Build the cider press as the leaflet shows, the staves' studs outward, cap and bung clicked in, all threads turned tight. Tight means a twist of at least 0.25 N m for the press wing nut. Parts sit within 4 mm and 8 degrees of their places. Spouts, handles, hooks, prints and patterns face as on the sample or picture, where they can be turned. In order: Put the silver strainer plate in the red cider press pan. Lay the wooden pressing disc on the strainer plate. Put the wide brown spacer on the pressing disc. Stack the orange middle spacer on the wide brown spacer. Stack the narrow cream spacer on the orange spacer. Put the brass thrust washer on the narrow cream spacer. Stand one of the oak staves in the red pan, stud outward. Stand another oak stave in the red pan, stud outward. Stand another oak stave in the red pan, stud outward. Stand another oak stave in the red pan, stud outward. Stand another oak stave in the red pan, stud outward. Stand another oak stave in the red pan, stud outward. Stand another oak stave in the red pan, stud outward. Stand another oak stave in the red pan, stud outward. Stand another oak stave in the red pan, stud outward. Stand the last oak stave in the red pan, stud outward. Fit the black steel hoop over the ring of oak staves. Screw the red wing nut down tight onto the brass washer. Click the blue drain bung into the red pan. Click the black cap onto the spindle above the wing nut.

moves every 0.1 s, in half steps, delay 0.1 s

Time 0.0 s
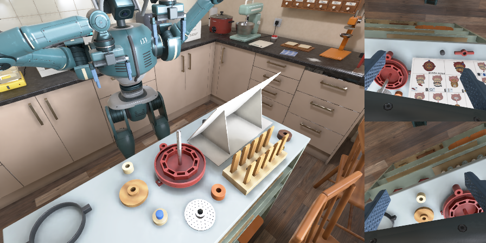C540 R432590412501600500587500549110e367547376 L486561444499600500586501551110e537523497

hold
B500502499
B502508497
B504515493
B505522490
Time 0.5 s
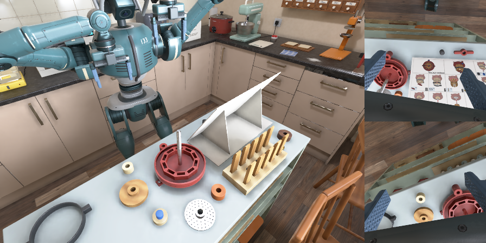C540 R434590413501600500587500548110e369547378 L488561444499600500587500550110e540522497

B506528488
B507531486
B508532485
B508532486
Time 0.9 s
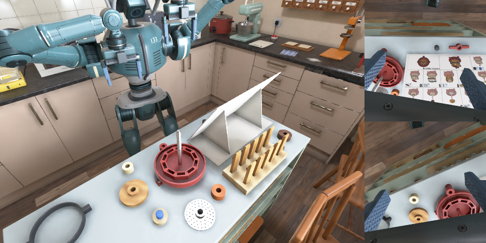C540 R444590417501600499589500545110e377547384 L500561445499600500589501546110e553523496

B507529488
B505524489
B504518492
B502511495
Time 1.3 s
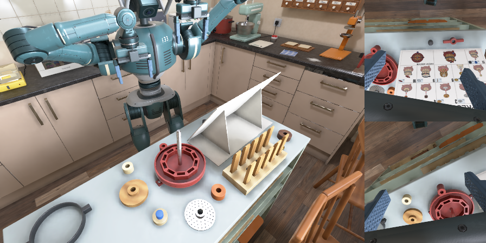C540 R453590419500600499591500542110e385547389 L509562446499600500590501543110e564523495

hold
hold
hold
hold
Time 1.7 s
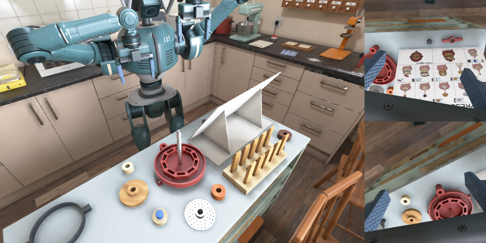C540 R453590420501600499591500542110e386547389 L509561446499600500590501543110e565523495

hold
hold
hold
R503500484502508500460
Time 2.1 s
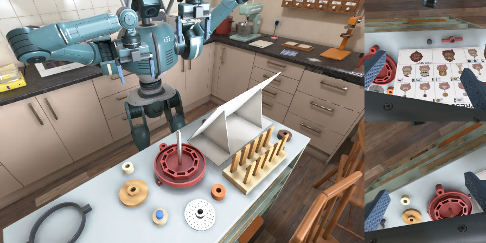C540 R453590420500600499591500542110e386547389 L510561446499600500590501543110e565523495

R510500466506518502460
R517500443510532502460
R524500421512544503465
R531498403516556503500e502512494
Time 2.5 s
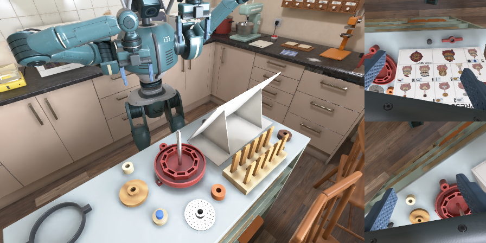C540 R457590408500600506598499520079e385550388 L510561446499600500590501543110e565523495

R538498390518562503500
R540498384518564499500
R542502382518566497500
R546510384518568493500e531514488
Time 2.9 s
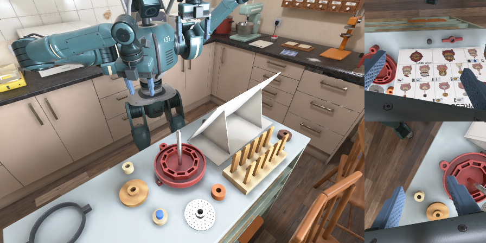C540 R464590383506598520596500473062e389553385 L510561446499600500590501543110e565523495

R552520386518570491500e533518488
R559536395517572489500e537524486
R565554401515572487500e537530486
R569570411513570483500
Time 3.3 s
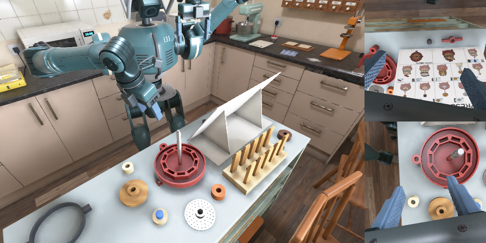C540 R476598360525594525569501428062e397558382 L510561446499600500590501543110e565522495

R570580419511568483500
R570584423509568480500
R570584423505568480500
R570586423503568480500
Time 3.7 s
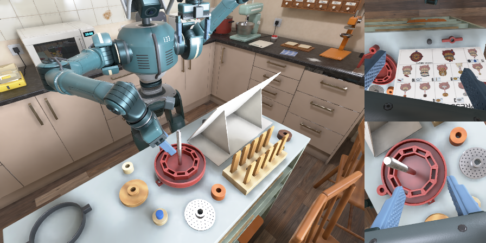C540 R490616343547587513526500403062e403569380 L510561446499600500590501543110e565522495

R570586423501568480500
R570584423499566478500
R566582423497564478500
R558574431495560482500
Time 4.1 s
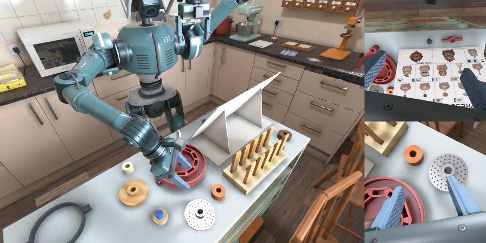C540 R502632328559580490483500401062e410577379 L510561446499600500590501543110e565522495

R549562442495550486500
R536542458495536488500
R523526473494524492500
R513512487496512496500
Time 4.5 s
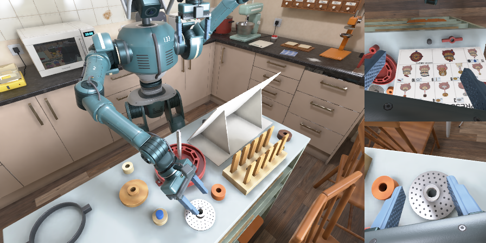C540 R511644316559574467451500413062e422585381 L510561446499600500590501543110e565522495

hold
hold
hold
R500518502500500500482
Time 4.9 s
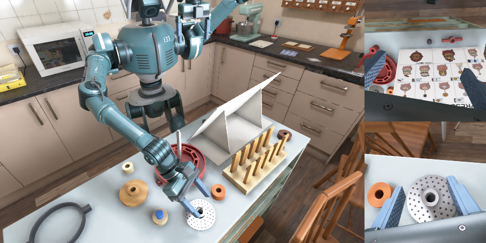C540 R512645316559573465450499414062e423585382 L510561446499600500590501543110e565522495

R498536502
R498548502500500502500
R498546500
R498540502
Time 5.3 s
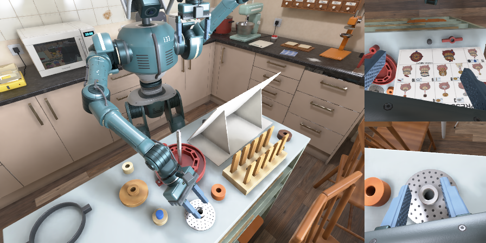C540 R511652316558573465450499414044e424589382 L510561446499600500590501543110e565522495

R500530502
R502514500
R500506500
hold
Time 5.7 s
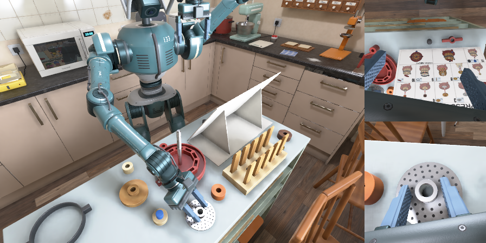C540 R511658317558573465450499413044e426593384 L510561446499600500590501543110e565522495

hold
R500498500500500500460
R500498500500500500460
R500500498500500500460
R500500498500500500465
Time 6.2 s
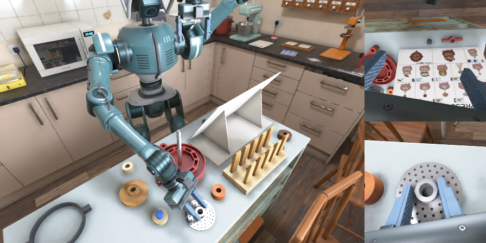C540 R511658316558573465450499413032e426593384 L510561446499600500590501543110e565522495

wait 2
R500498500
R500482502
R498460506
R495430518e467432482
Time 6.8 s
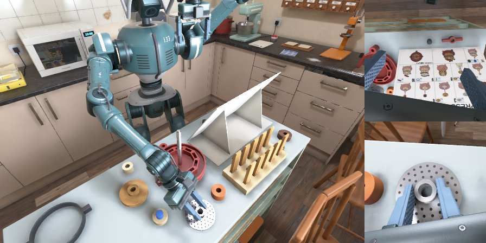C540 R511655317558574465450499414031e424590382 L510562446499600500590501543110e565523495

R488410533500502500500e453408482
R482394543500504500500
R482388549500504500500
R482386549
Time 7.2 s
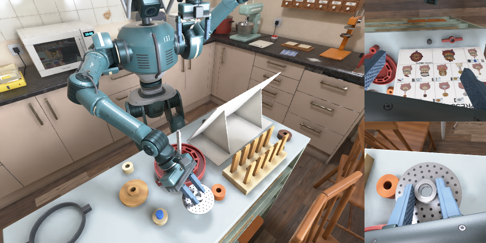C540 R508636324558573464448499415031e414570380 L510561446499600500590501543110e565522495

R481384551500504500500
R479390559500504500500
R474400571500504500500
R470420587500504500500e450428530
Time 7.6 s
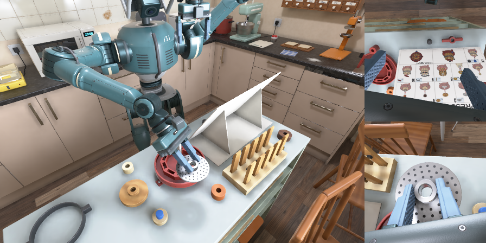C540 R504613336557573462446499416031e403552383 L510562446499600500590501543110e565522495

R465442600500504500500e450436532
R465470598502504500500e457456526
R470488585e465472518
R479508557500502500500
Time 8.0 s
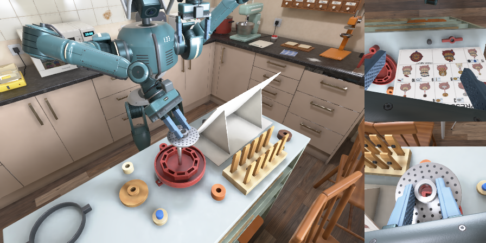C540 R497602356556573461443499418031e394542389 L510561446499600500590501543110e565522495

R490514534
R497510514
R500502504
hold
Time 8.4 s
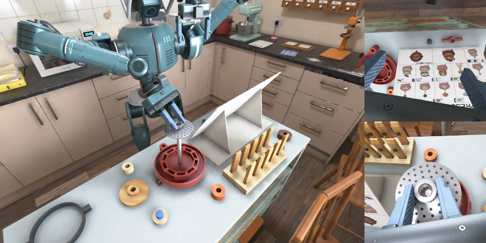C540 R495605362555573460442499418031e393542389 L510562446499600500590501543110e565522495

hold
R500506500
R500516498
R500528500
R500536500
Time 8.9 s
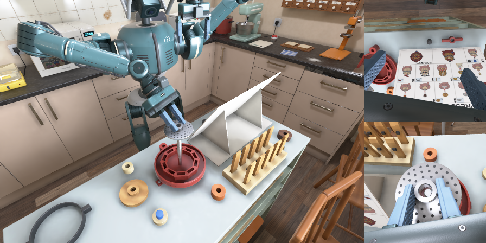C540 R495607362555573460442499418031e394544388 L510561446499600500590501543110e565522495

R500556502e509526486
R498574500e513536483
R500586500e513550479
R500590500e513558479
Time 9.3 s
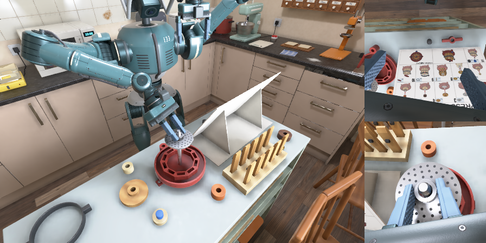C540 R495621362555573460443499418031e396552384 L510561446499600500590501543110e565522495

R500592502e513566479
R498590502e513566483
R498580502e511558487
R500566500e508548492
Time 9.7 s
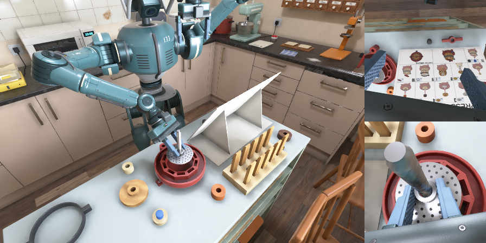C540 R495638362555573460443499418031e398563381 L510561446499600500590501543110e565522495

R500544500500500498500e502540496
R498528502e496534498
R500508502e494518498
Le502496500
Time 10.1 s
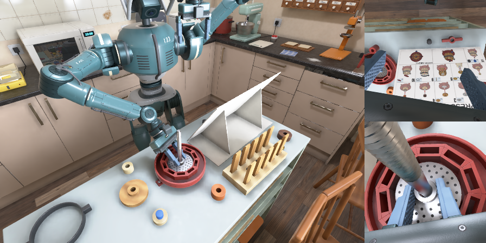C540 R495650362556573460443499418031e399573380 L510561446499600500590501543110e565522495

hold
hold
R500500500502500500514 L516498495502492500477
L539500488504484502500
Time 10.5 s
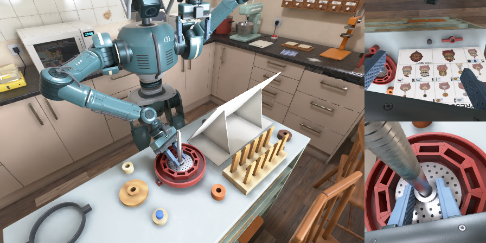C540 R495650362556573460443499418031e399573380 L510561446499600500590501543110e565523495

L569500477508474504500
R498500502 L592500469510462506500
R490488507 L608500461510454508500e525530511
R475474511500502500524 L618500460511452511500e522528509
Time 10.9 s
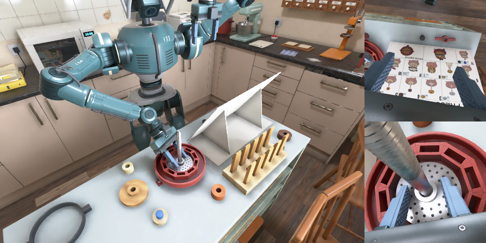C540 R495650363556573461443500418045e398572380 L526562441494600506578501563087e571529497

R452464506502506502500 L622498458511450511500e520526499
R428464494504514506500 L622500456509448510500e517524489
R405468473506522508500e421482522 L622500454507448512500e511520483
R392474457508528508500 L622500454505448512500e505514472
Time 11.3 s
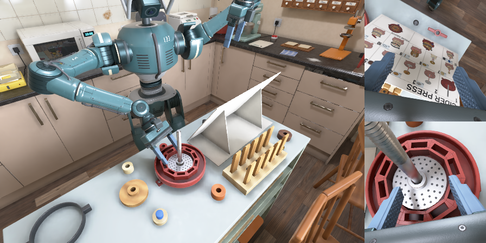C540 R483642363551575458437500423069e385567383 L553562432482598510549500587087e575534495

R393484435510532508500 L621498452505450512500e500510460
R404496419509534510500 L621500452503450512500e495508448
R430506418508528508500e471514511 L610508455501452512500e491508443
R452512427506522506500e486524503 L598516459501454512500e483508439
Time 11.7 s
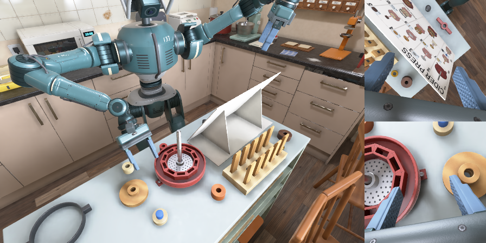C540 R461639348535581453420499440069e373566388 L579562422469595504512499599087e574537485

R463516438506516504500 L588532460499452514500e487516439
R476512451504512504500 L582562458495444516500
R488508469502508502500 L574594464495440516500
R495502486 L555616473493442516500
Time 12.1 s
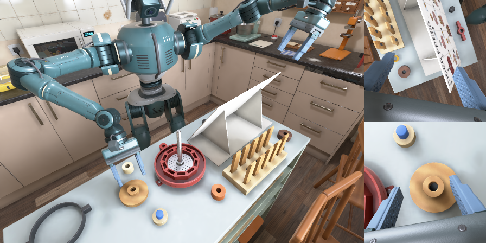C540 R454642336527584453414499449069e374568387 L597572414460591490474499596087e575545476

R498498496500502500500 L535624480491446514500e551562565
L525628481491448514500e544572572
L525628481489448511500
L525628481487448511500
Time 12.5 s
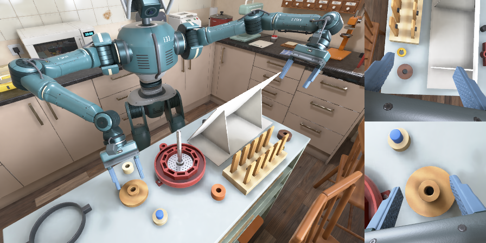C540 R453642335527584452413499450069e374568387 L605600410459585469438499578087e585559489

L525626481486448509500
L527628481486448509500
L527622483486450507500e508544530
R500502500 L525612485488454505500
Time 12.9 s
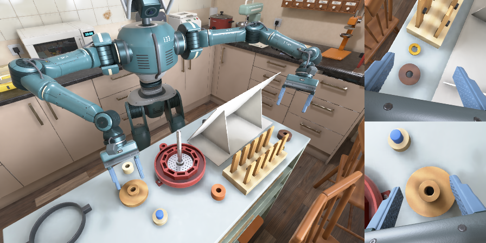C540 R453642335527584452413499450069e374568387 L611628406469579447413499549087e588570498

L521592487488464503500
L514564491490474501500
L508536494494484502500
L502514498
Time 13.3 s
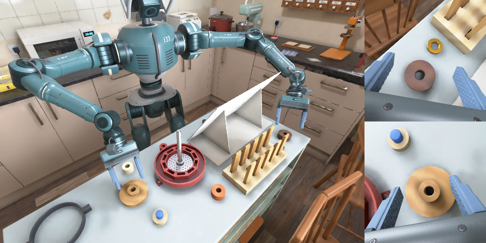C540 R453642335527584452413499450069e374568387 L615645405482574435404500527087e588576499

hold
hold
hold
R500518500500500500482
R500536500
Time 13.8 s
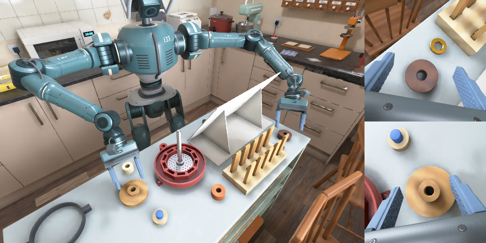C540 R453643335527584452413499450069e374569387 L616646404482574435403500525087e588577499

R500544500 L500500498
R500544500
R500538500
R500528500
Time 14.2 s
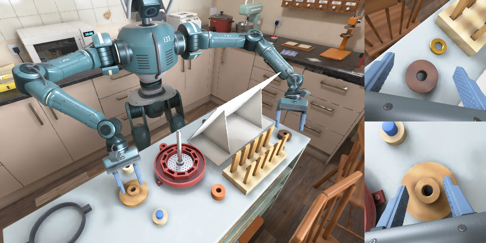C540 R453652335527584452414499450051e376573386 L616646404482574435403500526087e588577499

R500514500
R500506500
hold
hold
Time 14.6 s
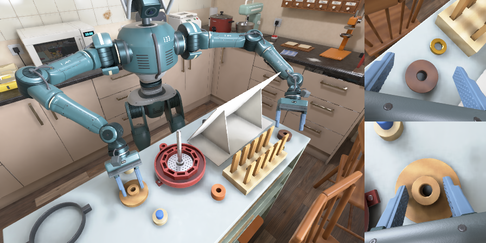C540 R453655335527584452414499450051e376574386 L616646404482574435403500526087e588577499

R500498500500500500460
R500498500500500500460
R500500500500500500460
R500500500500500500460
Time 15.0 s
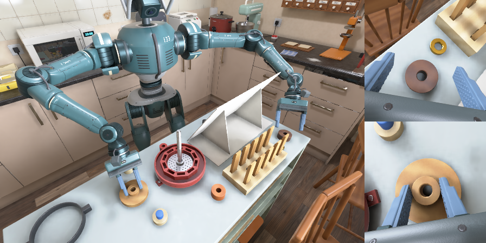C540 R453655335527584452414499450039e376574386 L616646404482574435403500526087e588577499

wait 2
R500498500
R500482500e502488500
R504462502e500474502
R515434511500502500500
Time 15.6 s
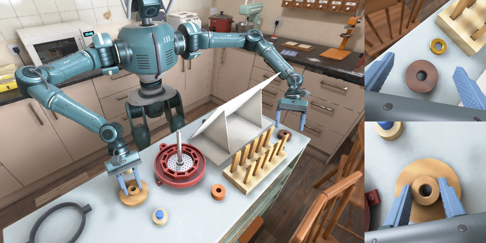C540 R454652335527584452414499450039e376571386 L616646404482574435403500526087e588577499

R529414521
R539396526500504500500
R543390528e516448503
R545386528500504500500
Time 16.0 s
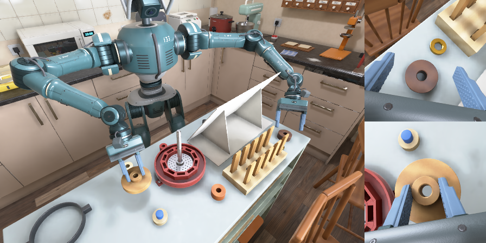C540 R460633339526584452412499452039e378562387 L616646404482574435403500526087e588577499

R545388530
R552394535500504500500
R562404541500504500500e552446501
R578424550500504500500e572446500
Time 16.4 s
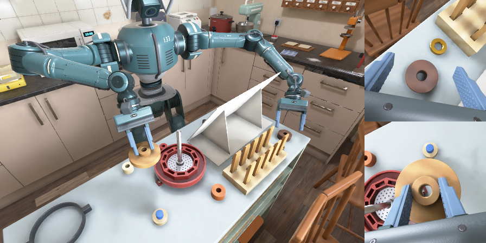C540 R471609346525584451411500455039e386551387 L616646404482574435403500526087e588577499

R587446556500504500500e584456500
R585472556500504500500e586470500
R574492550
R550508535
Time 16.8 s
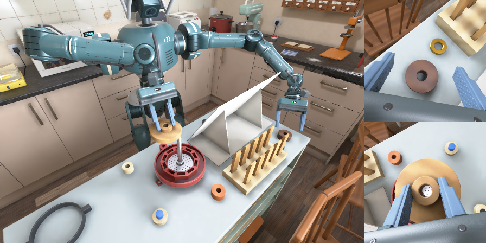C540 R489600358523584450410499457039e403544387 L616646404482574435403500526087e588577499

R527516517500502500500
R512512507
hold
hold
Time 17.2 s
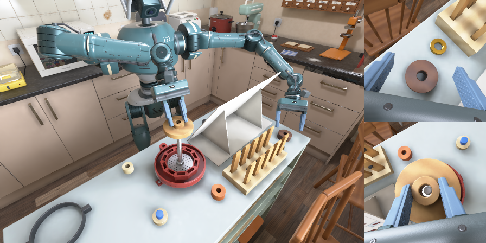C540 R495602362522584450409499458039e408544387 L616646404482574435403500526087e588577499

R498500500
R498502500 L500502500500500500482
R500510500 L500518502
R500520500 L500534502
R500534500 L498546502
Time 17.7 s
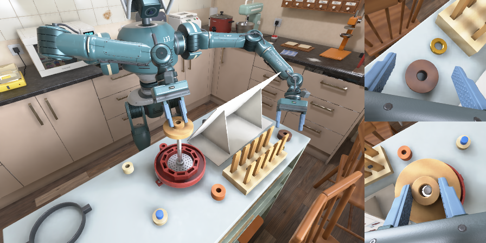C540 R494603362522584450409499458039e408545386 L616649405482574435403500526074e588579498

R500546500 L498546502
R500568500 L500538502
R500586500e513536487 L500530502500500500460
R500598500e517540487 L500516500500500500460
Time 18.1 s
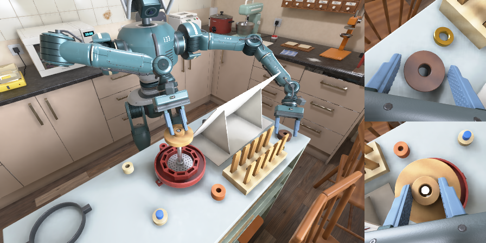C540 R494616362522584450409499458039e410552384 L615657405482574435403500526065e588583496

R500598502e519544487 L500506500500500500460
R500590502e517546489 L500502500502500500490
R500576500e512544491 L500502500502500500490
R500554500e510530495 L500502500500500498490
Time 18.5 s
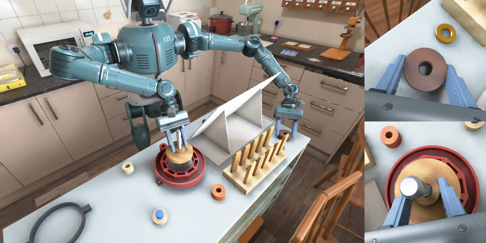C540 R494636362523584450409499458039e414561381 L615659405482574435403499526056e588583496

R500532500e504518496
R500514500e500510498
R500504500
hold
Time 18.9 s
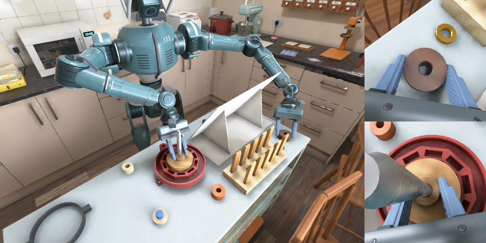C540 R494642362523584450409500458039e414564381 L615659405483574435403500526056e588583496

hold
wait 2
R500502500500500500515 L500484500
L500460500
R500500500 L500424498
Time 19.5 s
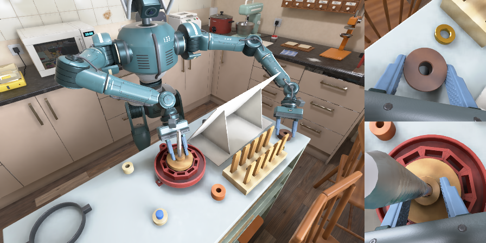C540 R494643362523584450409499458052e414564381 L615655405483574435403500526056e588581497

R498496502 L500400500e501450524
R494484510500498500500 L500382500500500502500e501446522
R485472519500496500500 L500374500e499456526
R463474528500488500500 L498370500e497464526
